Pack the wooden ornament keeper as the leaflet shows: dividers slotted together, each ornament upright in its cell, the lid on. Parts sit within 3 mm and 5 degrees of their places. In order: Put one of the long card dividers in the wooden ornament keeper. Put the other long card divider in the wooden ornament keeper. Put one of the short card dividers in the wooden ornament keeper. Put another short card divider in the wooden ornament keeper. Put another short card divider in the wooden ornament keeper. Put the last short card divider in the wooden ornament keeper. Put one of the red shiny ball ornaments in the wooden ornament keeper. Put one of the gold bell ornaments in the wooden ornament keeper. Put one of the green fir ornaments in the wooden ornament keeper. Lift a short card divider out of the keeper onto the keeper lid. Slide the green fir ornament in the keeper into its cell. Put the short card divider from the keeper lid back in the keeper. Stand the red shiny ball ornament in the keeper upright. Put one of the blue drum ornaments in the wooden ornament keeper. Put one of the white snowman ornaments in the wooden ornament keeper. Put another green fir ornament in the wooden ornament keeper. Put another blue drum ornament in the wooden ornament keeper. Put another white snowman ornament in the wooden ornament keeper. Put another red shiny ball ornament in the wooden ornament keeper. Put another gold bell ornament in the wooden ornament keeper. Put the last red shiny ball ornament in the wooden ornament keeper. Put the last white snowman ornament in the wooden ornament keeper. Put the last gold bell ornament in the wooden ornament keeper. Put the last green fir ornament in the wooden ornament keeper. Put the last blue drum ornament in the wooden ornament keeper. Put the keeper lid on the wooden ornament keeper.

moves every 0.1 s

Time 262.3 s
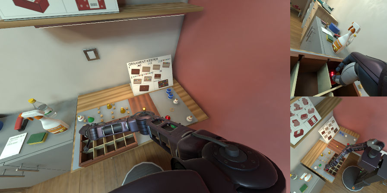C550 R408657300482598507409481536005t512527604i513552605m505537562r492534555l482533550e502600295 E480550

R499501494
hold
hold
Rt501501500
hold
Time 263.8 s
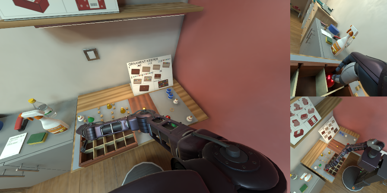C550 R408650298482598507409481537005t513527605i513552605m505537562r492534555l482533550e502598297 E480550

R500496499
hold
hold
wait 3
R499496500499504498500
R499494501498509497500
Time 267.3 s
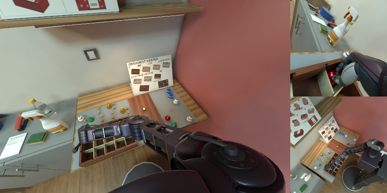C550 R407657300495600504420493559005t512527604i513552605m505537562r492534555l482533550e494599290 E480550

Rt501502500i501496499l500500499
R500499499t501506499i501492498m500500498r500501498l500500498
R500498499m500500497r500500498
R500497500r500500497l501500498
R500491500t501506498i501495498m500500497l501501498
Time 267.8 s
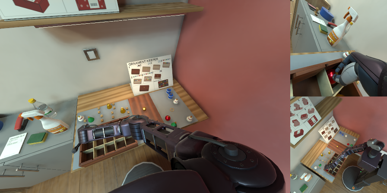C550 R407656300495600504420493559001t513529604i514548605m505537560r492534553l482533548e494599290 E480550

R500485499t500502500i500498500r500500498
R500482499m500500498r500501498l500501498
R500483500
R500489500
Rm500500501r500500501l500499501
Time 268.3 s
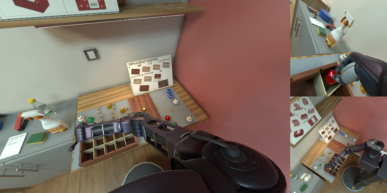C550 R407649300495600504420493559002t513528604i513548605m505537557r492535551l482534546e495598292 E480550

Ri500499500
R500500499t500501500m500500502r500500502l500499502
hold
Rm500500502
Ri500499500r500500501l500500501
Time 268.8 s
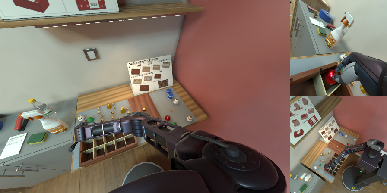C550 R407649300495600504420493559002t512528605i513548606m505537560r492534553l482533548e495598292 E480550

hold
hold
R500497499t500501500i500499500
R500494500t500499500i500500499
R501494500500503500500t500498500i500502500
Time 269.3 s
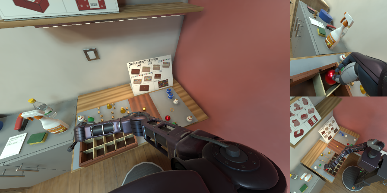C550 R407648300495600504420493559003t512527605i513548605m505537560r492534553l482533549e495597293 E480550

R501497500500506500500t500495500i499505500
Ri499507500
Rt500498500i499505500m500500501r500500501
R500499499i500502500l500500501
Rm500500501r500500501
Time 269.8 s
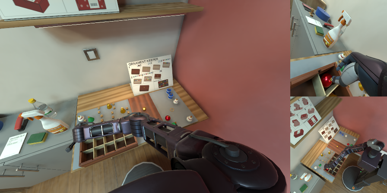C550 R407647300495600504423493563010t512524605i513554606m505537561r492534554l482533549e495598292 E480550

Rr500499501
Rm500500501
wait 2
R502501500503498503500t500504499i500496499e506501505
R503501501505496506500t501512497i501488497m500500498r499501499l501500499
R504501502506495507500t501505499i501495499m500499500r499500500l501500500
R504501501505495506500t501511497i502490497m500500498r500500499l500500499
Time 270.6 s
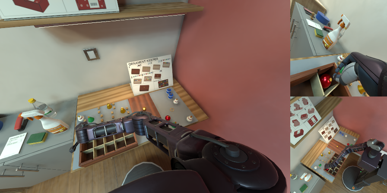C550 R408647301490599509421486560000t513531603i514547604m505537561r492534555l482533549e498598294 E480550

R503501500503497504500t499495502i499506502m500500501r500500501l500500501
Rt499494502
hold
hold
hold
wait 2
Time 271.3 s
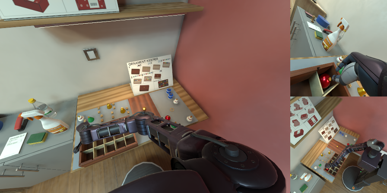C550 R408647301485598512420481557005t512527605i513552606m506537562r491534555l482533550e500600295 E480550

R500506499
R499513499
R499518499500501500500
R500518499
R501514499
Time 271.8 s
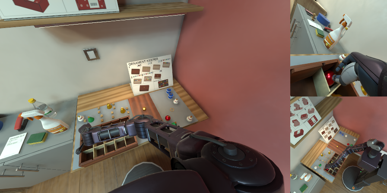C550 R408654301485598512420481558005t512527605i513552606m506537562r491534555l482533550e500602292 E480550

R500508499
R499505499
R499504499
R498503498
R497502497
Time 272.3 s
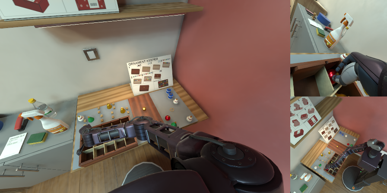C550 R407656301485598512421481558005t512527605i513552606m506537562r491534555l482533550e499603290 E480550

R496502496t501500500
R496502497
hold
R498501500
hold
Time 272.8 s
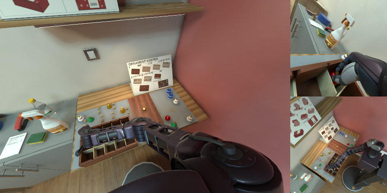C550 R406657300485598512421481558005t513527605i513552606m506537562r491534555l482533550e498603289 E480550

hold
hold
hold
R500499500t499501500
R500498499
R500496499
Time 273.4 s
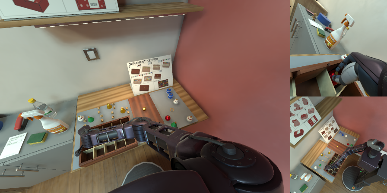C550 R406656300485598512421481558005t512527605i513552606m506537562r491534555l482533550e498602289 E480550

R500491499
R500485500
R500483500t500499500e501493509
R500484499
R500490500
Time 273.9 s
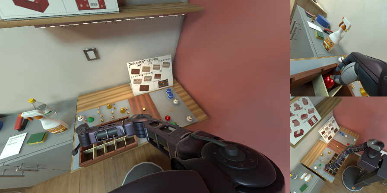C550 R406649299485598512421481558005t512527605i513552606m506537562r491534555l482533550e498600292 E480550

R500496499
hold
hold
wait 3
R500496500499497500500t501505499i501495499
R500492501499492499500t502517494i503483493m500500498r500500498l500500499
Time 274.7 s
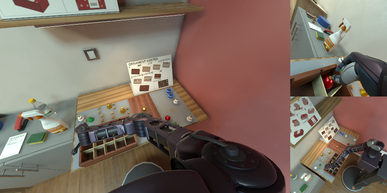C550 R406648300485598511419481556001t513529604i514549605m506537562r491534555l482533550e499600293 E480550

R501493502499484497500t501506498i501493498m499500500r500500499l501500500
R501498503499476496500t502515494i503486494m500500498r500500498l500500499
R501500504499473496500t501507498i501494498m500500497r500500497l501500498
R501499504499472496500t500498501i500502501
R501499504499471495500t499495502i499505502m500500502r500500502l500500501e496479513
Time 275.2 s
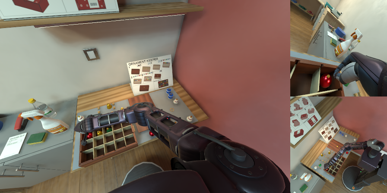C550 R407647301489599504402488517000t513533603i514544604m505537559r492534552l483533548e500591301 E480550

R500499504498472495500t500499500i500502500m500500502r500500502l500500501e493484506
R500499503498475496500t500502500i500499500m500500503r500500503l500500502e491489501
R500499502499480498500t501514495i502487495m500500499r500500499l500500499
R500499500499488499500t503521490i504480490m500500497r500500498l500500498
R500499499t500496501i499505501m500500501r500500501l500500501
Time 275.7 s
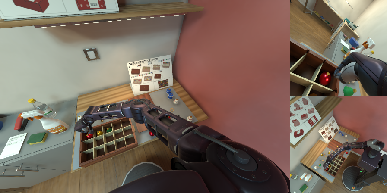C550 R407647302493600498401493485000t512536603i514543604m505537559r492534553l482533548e496586302 E480550

Ri499506502r500500502
Rt500495502m500500502
Rt500497501i500502501m500500501
hold
hold
Rt500501500i500499500
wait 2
R501500499
hold
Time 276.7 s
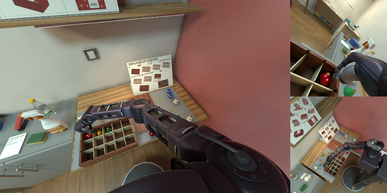C550 R407647302493600498401493484000t513531604i514548606m505537562r492534555l482533550e496586302 E480550

hold
hold
R500507499501501500500
R500514498
R500518498501501500500
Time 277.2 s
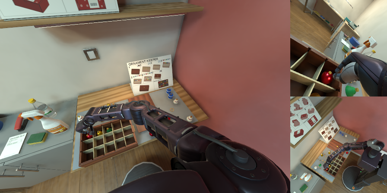C550 R407651302493600499401493485000t513531604i514547606m505537562r492534555l482533550e496588301 E480550

R500517498501501500500
R500513499
R500509500
R500505501
R501503501
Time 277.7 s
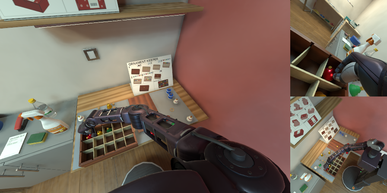C550 R408656302493600500401494486000t513531604i514547606m505537562r492534555l482533550e494591298 E480550

R502502503
R502501504
R502500505
R502500504
hold
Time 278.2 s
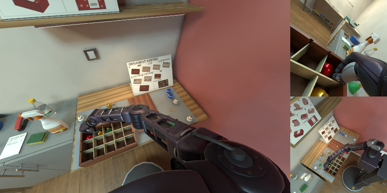C550 R408657305493600500401493486000t513531604i514547606m505537562r492534555l482533550e495591298 E480550

hold
R500500500
hold
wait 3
R500499499
R500498499
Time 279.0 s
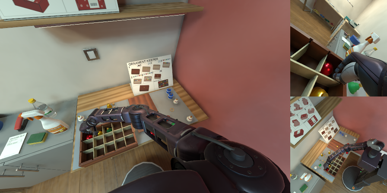C550 R408657305493600500401493486000t513531604i514547606m505537562r492534555l482533550e495591298 E480550

R500496499
R501491499
R501485499
R500482500
R500484499
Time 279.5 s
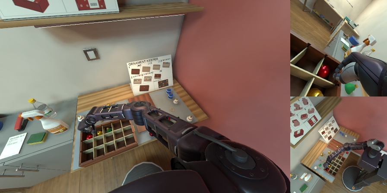C550 R408651305493600500401493486000t513531604i514547606m505537562r492534555l482533550e497589301 E480550

R500490499e502492507
R500496499
hold
hold
hold
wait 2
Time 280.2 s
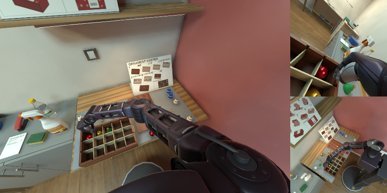C550 R409649305493600500401493486000t513531604i514547606m505537562r492534555l482533550e497587303 E480550

R500496498500503500500t500493500i499507500
R500493497500506500500
R500494496500513500500e506505501
R499498495499519500500e506512496
R499500495499520501500
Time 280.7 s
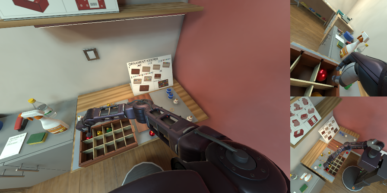C550 R408647303493600500400493506009t512525604i513554606m505537563r492534555l482533550e499588303 E480550

R498500497500516501500
R499499498500509500500
hold
R500500499
hold
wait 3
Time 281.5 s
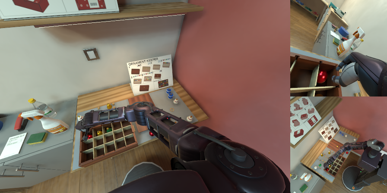C550 R408647303493600501402493517009t513525604i513554606m505537563r492534555l482533550e499591302 E480550

R500499496501494503500t500505500i501494500
R500500493501486505500
R501500490500480506500t500505500i500494500
R501500489500478507500t500503499i500495498
R501500490500480506500t501512496i502487495m500500498r500500498l500500498
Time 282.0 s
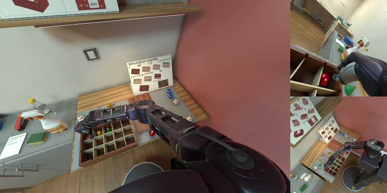C550 R408647299485599499401485493000t513530604i513547605m505537563r492534555l482533550e501589304 E480550

R500499493500484505500t500503499i500497499m500500499r500501500l501500500e502504498
R500499495500490503500t501507498i501493498m500500498r500500499l501500499
Rt501500500i500500501m500500497r500500498l501500498
Rt501500500i500499500
Rt499498501i499505501m500500502r500500502l500500501
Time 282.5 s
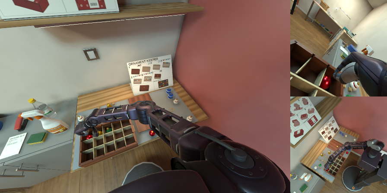C550 R408647298481598496404481478000t513533603i514543605m505537559r492534553l483533548e502591303 E480550

Rt499499501r500500502
Rm500500503
Ri500501500r500500501l500500501
hold
hold
R501503498500502500500t500497500i499503500
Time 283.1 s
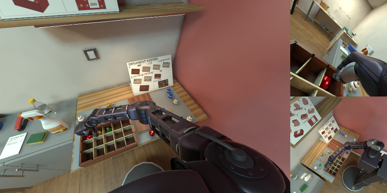C550 R408647298481598496404481478000t512532604i514547605m505537562r492534555l482533550e502591303 E480550

R501507498500504499500
R502509497500504498500i500502500
R501508497500504498500
R501505498
hold
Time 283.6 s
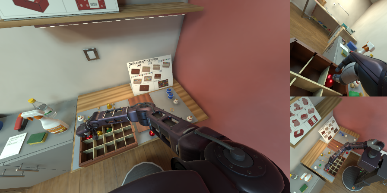C550 R409650297483598497403483484002t512529604i513550605m505537562r492534556l482533550e502592302 E480550

hold
R500500499
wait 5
R501506499501500500500
R501512499
R501514499
R501511499
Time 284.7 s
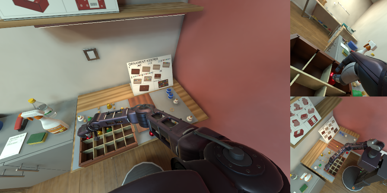C550 R409654297483599498403483484002t512529604i513550605m505537562r492534556l482533550e501594300 E480550

R500508498
R500505499
R499502500
R500501503
R500501504
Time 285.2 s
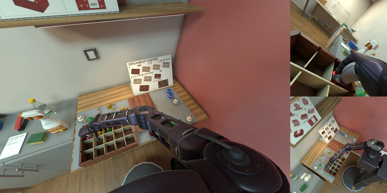C550 R409657297483598498403483484003t512529604i513550605m505537562r492534556l482533550e501595299 E480550

R500501505
R499501504
R499501504
R499501504
R500501504i499499500
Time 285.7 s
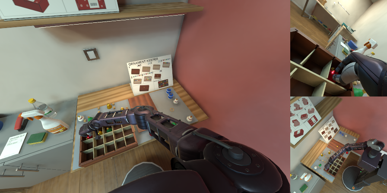C550 R408656300483598498403483484003t512529604i513550605m505537562r492534556l482533550e500595299 E480550

R500501504
R499501505
R499501505
R499502504
R500502504
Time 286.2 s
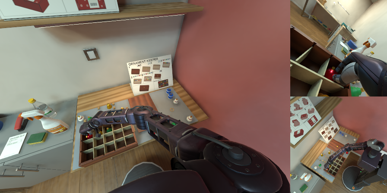C550 R408656302483598498403482484003t512529604i513551606m505537562r492534556l482533550e499594299 E480550

R500502503i500498500
R500502502
hold
Ri500497499
hold
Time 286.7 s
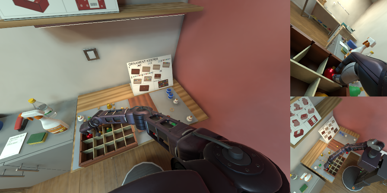C550 R408657303482598498403482484003t512529604i513551606m505537562r492534556l482533550e498594298 E480550

hold
R501501500
hold
R501500500
R501499499i500498499
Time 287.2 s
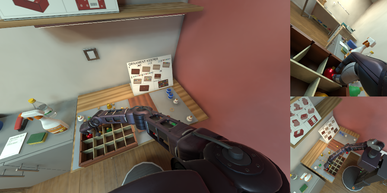C550 R408656303483598498403482484002t512529604i513550606m505537562r492534556l482533550e499594298 E480550

R500498499
R500496499
R500492499i500501500
R500488499i500502501
R500486499
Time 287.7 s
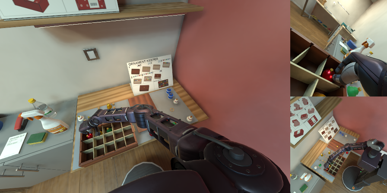C550 R408654303483599498403483484002t512529604i513549605m505537562r492534556l482533550e500593300 E480550

R500486499
R500492499
R500497499
R500499499
hold
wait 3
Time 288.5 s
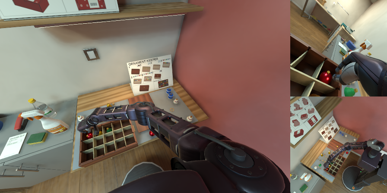C550 R408650303483599498403483484003t512529604i513550606m505537562r492534556l482533550e501591302 E480550

R499501497500510500500t500496500i499504500
R499501495500520500500
R499501493500527500500
R498501493500532500500i500502500
R497500493501534501500e499524476
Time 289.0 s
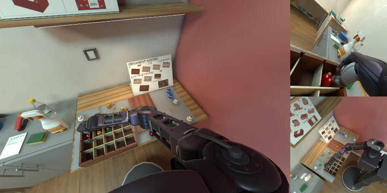C550 R408651301484599503403484517008t512525604i513554606m505537562r492534556l482533550e503598298 E480550

R498500494501534501500e492515479
R498500494501531501500e488508482
R498501495501526500500e487507482
R498500497501515500500
hold
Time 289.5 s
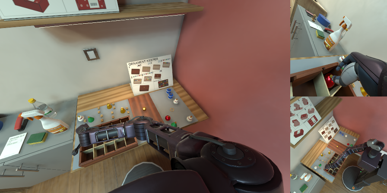C550 R407651299486598511421482559008t512525604i513554606m505537562r492534556l482533550e499603290 E480550

R501500500500501500500
hold
hold
hold
hold
R500506499
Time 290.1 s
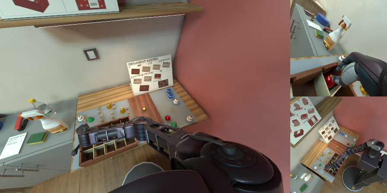C550 R407651299486598511422482560008t512525604i513554606m505537562r492534556l482533550e499603290 E480550

R500511499
R500512499
R500510499
R500508499
R500507499
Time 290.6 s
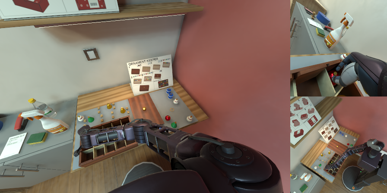C550 R407656299486598511422482560008t512525604i513554606m505537562r492534556l482533550e498604287 E480550

R500504499
hold
hold
Rt500505500i500494500
hold
